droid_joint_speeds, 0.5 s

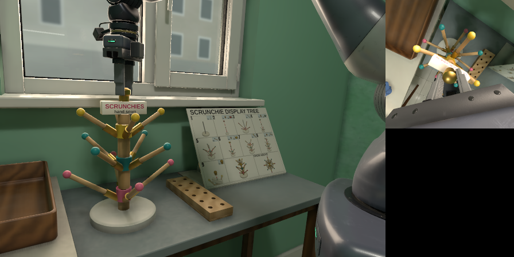R joints -2 46 51 0 83 166, 633 24 332, 0 0 -100, 29 -96 0, 30. Torso joints 528. Camera 178 499 357, 47 -87 -17, -87 -48 5

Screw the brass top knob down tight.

[0.00, 0.00, 0.00, 0.00, 0.00, 0.02, 0.59, 0.000]
